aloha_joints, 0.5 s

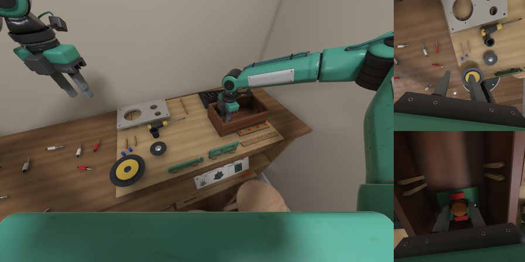R joints 109 28 -124 95 106 -64 127, 615 -143 55, 0 0 -100, -93 -36 -1, 39. L joints 110 65 -80 115 110 -112 49, 464 344 310, 0 1 -100, -9 -100 -1, 39. Torso joints 553. Base. Head 0 50. Camera 132 0 538, 63 0 -77, 0 -100 0
[1.924, 1.141, -1.403, 2.001, 1.914, -1.952, 0.850, 0.35, 1.903, 0.480, -2.170, 1.652, 1.852, -1.117, 2.223, 0.35, 0.553, 0.000, 0.000, 0.000, -0.002, 0.881]

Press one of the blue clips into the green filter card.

[1.745, 1.235, -1.480, 2.188, 1.758, -1.750, 0.568, 0.29, 2.051, 0.569, -2.124, 1.844, 1.906, -1.210, 2.230, 0.35, 0.553, 0.000, 0.000, 0.000, -0.002, 0.881]
